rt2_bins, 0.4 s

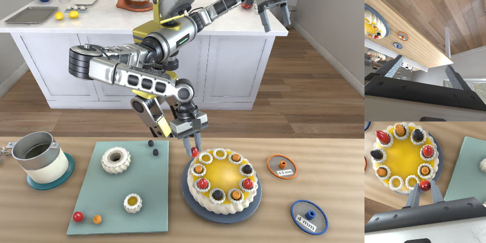R 410 -426 128, 32 -18 -93, -47 -88 1, 27. L 480 104 385, 56 -26 -79, 42 91 0, 110. Camera 599 -830 692, -36 62 -70, 86 51 1

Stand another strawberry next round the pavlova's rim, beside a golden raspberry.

0 170 175 133 128 127 160 194 128 128 128 128 128 128 0
